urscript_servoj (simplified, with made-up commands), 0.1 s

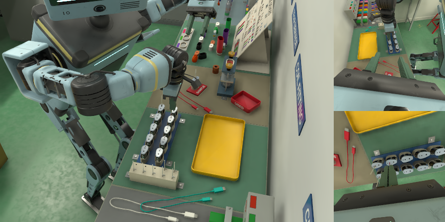R joints 138 9 -96 98 106 -84 63, 439 33 919, -2 1 -100, 41 -91 -1, 1. L joints 153 91 -87 129 -43 69 137, 364 263 1092, 23 -76 -61, -97 -14 -20, 50. Torso joints 330. Base. Camera 991 -685 1720, -46 57 -67, 78 63 0
right: servoj([2.4107, 0.1518, -1.6829, 1.7026, 1.8520, -1.4639, 1.0929])
right: rq_move(253)
left: servoj([2.6681, 1.5883, -1.5242, 2.2472, -0.7500, 1.2073, 2.3829])
left: rq_move(139)
set_torso([0.330])
set_base([0.000, 0.000, 0.0000])

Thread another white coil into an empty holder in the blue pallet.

right: servoj([2.3942, 0.1547, -1.7036, 1.7151, 1.8309, -1.4409, 1.0978])
right: rq_move(255)
left: servoj([2.6692, 1.5870, -1.5231, 2.2465, -0.7494, 1.2079, 2.3841])
